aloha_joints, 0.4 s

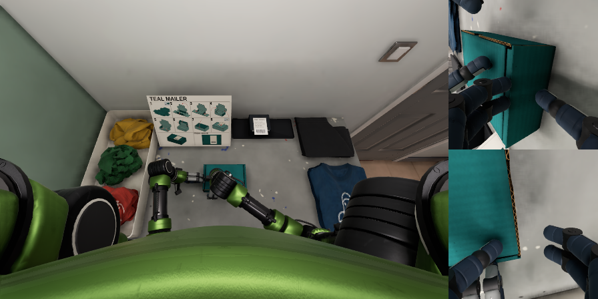R joints -56 -17 117 -19 -72 -117, 263 63 90, -16 26 -95, -99 -3 16, 43, tips 0 -31 145, 12 30 147, -12 29 147. L joints 9 -22 110 12 -90 -98, 315 124 60, 2 -79 -61, -1 61 -79, 26, tips 0 22 146, 12 -21 146, -12 -21 147. Torso joints 719. Base. Head 0 65. Camera 91 0 903, 43 0 -90, 0 -100 0
[0.162, -0.389, 1.929, 0.217, -1.565, -1.710, 0.20, 0.000, 0.022, 0.146, 0.012, -0.021, 0.146, -0.012, -0.021, 0.147, -0.982, -0.297, 2.042, -0.324, -1.254, -2.051, 0.34, 0.000, -0.031, 0.145, 0.012, 0.030, 0.147, -0.012, 0.029, 0.147, 0.719, 0.000, 0.000, 0.000, 0.002, 1.131]

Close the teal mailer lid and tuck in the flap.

[0.160, -0.388, 1.925, 0.212, -1.563, -1.707, 0.08, 0.000, 0.023, 0.146, 0.012, -0.010, 0.144, -0.012, -0.011, 0.145, -0.992, -0.300, 2.026, -0.347, -1.239, -2.029, 0.36, 0.000, -0.033, 0.146, 0.012, 0.030, 0.147, -0.012, 0.030, 0.147, 0.719, 0.000, 0.000, 0.000, 0.001, 1.128]
